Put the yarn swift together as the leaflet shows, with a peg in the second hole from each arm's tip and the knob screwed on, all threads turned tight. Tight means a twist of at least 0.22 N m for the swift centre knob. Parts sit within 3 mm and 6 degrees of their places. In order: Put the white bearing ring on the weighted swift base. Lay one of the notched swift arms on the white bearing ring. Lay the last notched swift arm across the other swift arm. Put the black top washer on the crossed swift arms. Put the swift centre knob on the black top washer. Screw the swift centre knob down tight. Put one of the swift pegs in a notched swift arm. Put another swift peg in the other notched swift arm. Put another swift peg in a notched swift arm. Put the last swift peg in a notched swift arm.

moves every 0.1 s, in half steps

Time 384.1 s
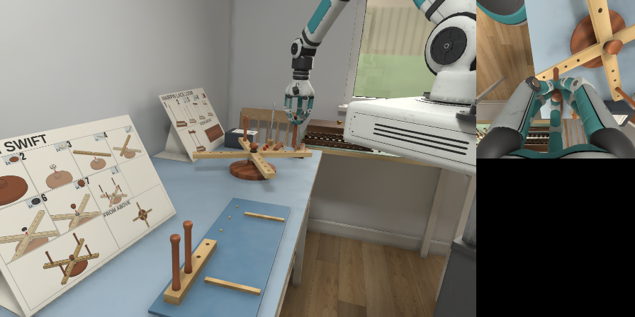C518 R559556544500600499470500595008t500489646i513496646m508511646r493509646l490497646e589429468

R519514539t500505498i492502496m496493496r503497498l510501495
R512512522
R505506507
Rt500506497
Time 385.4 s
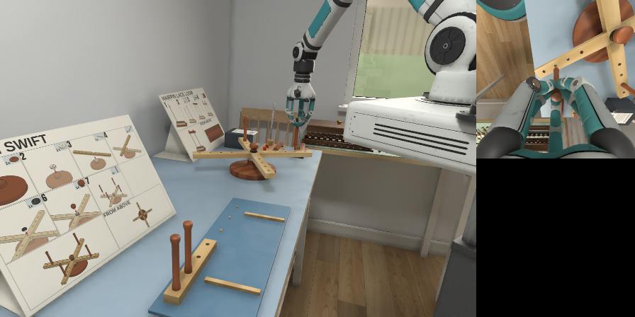C518 R561558548500600500470500595009t500488646i513496646m508511646r493510646l490497647e589433472

hold
hold
hold
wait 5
R501500498499500502500
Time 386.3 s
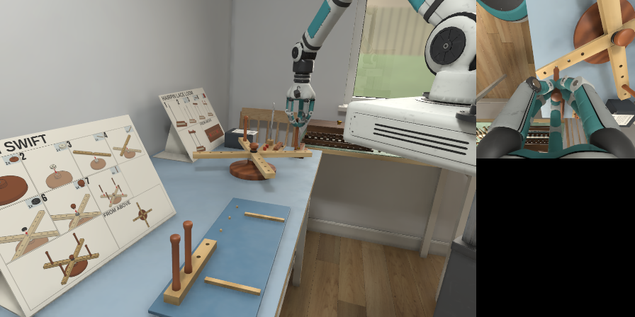C518 R561558547501600499470501595009t500488646i513496646m508511646r493510646l490497647e589433471

R501502498
R503506499
R503508499
R501508498
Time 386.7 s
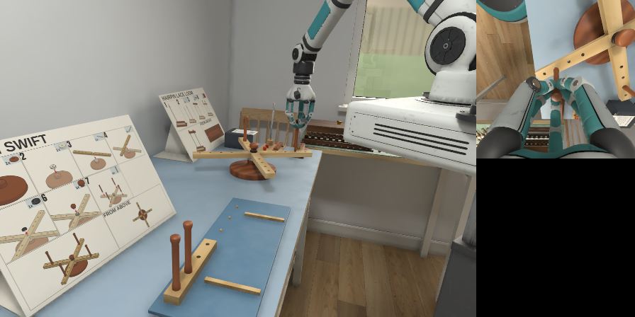C518 R561560547500600499470501595009t500488646i513496646m508511646r493510646l490497647e589434472

R501508498
R501510498
R503510499
R503508499
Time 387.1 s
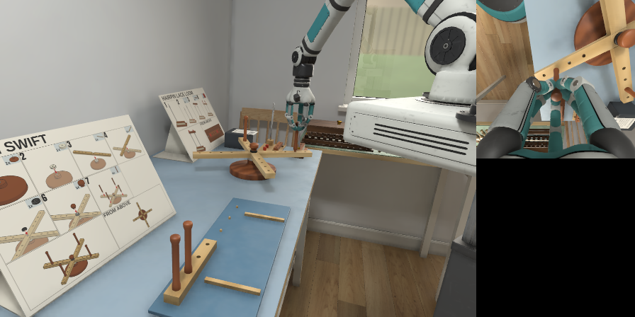C518 R561562546500600499470501595009t500488646i513496646m508511646r493510646l490497647e588435473

R501508498
R501506498
R501504498
hold
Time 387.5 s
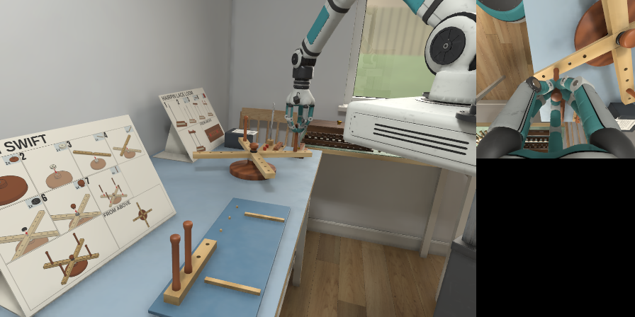C518 R561564547500600499470501595009t500488646i513496646m508511646r493510646l490497647e588435474

hold
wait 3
R503496499t500505497i494503496m497495497r502497498l508501495
Rt500502499i498501499m499498499r501499500l503500499
R501496498t500499500i500499500m500501500r500501500l499500500
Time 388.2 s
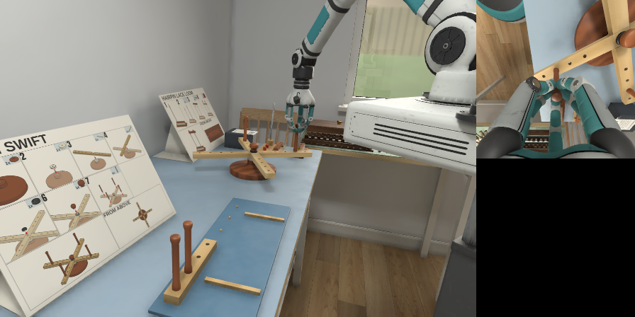C518 R561564547500600499470501595010t500488646i513496646m508512646r493510646l489497647e588435474

R501496498i501499500
R501494498t500499500m501500500r499501500l499500500
Rt500499500i501500500m501501500
R503496499t500497500i503499500m502502500r498502500l497499500
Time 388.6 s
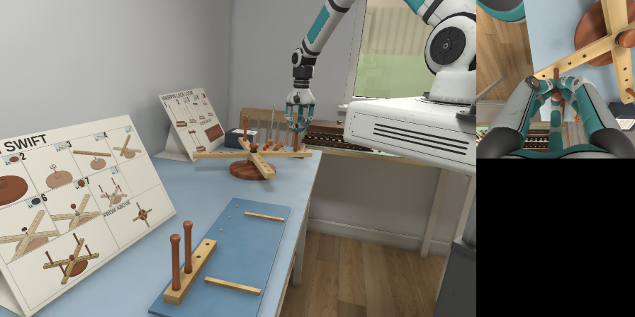C518 R561563546500600499470501595013t500486647i514495647m509513647r492512647l488496647e588435473

R503494499t500493500i506498500m504505500r496505500l492497500
R501490498t500490500i509497500m506508500r494508500l489496500
R501484498t500489500i511497500m507509500r493510500l488496500
R501466498t500492500i508498500r495507500
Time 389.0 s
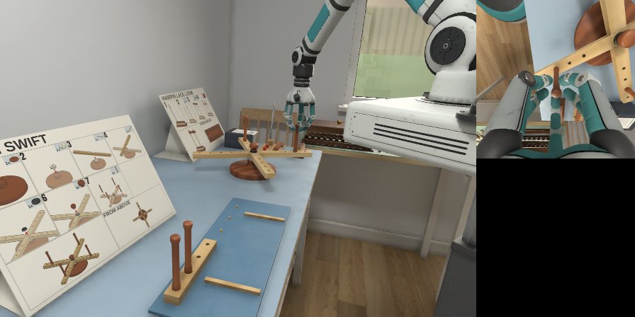C518 R561561546500600499470501595031t500476647i523493646m514520646r487518646l478493647e588434473

R500448496i504499500m502503500
R489446470
R474454440
R460470410
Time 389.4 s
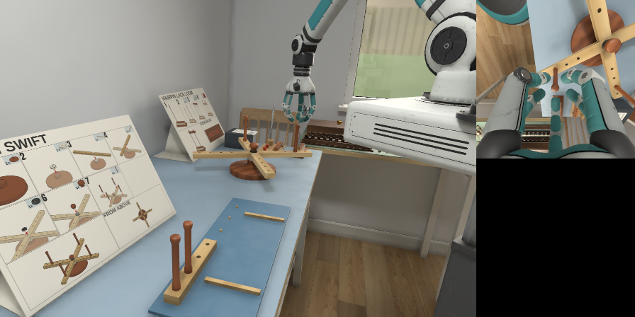C518 R558551540500600499470501595040t500472647i526492646m516523646r484522646l474492647e589427465

R451486390
R446496381
R446496381
R448498382
